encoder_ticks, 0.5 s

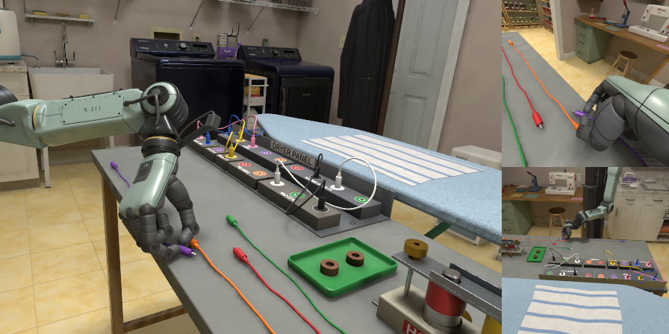R joints 78 5 97 -39 -95 120, 37 -490 1, -2 -44 -90, -96 25 -10, 0, tips 24 41 127, 25 68 131, 8 52 82, -13 48 73. Torso joints 684. Base. Camera -463 -716 329, 93 22 -31, 25 -97 6
2937,2104,3153,1608,963,3417,0,24,41,127,25,68,131,8,52,82,-13,48,73,684,0,0,2048

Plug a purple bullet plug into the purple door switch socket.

2934,2111,3180,1597,930,3393,0,25,56,121,28,53,122,8,53,77,-13,50,68,684,0,0,2048
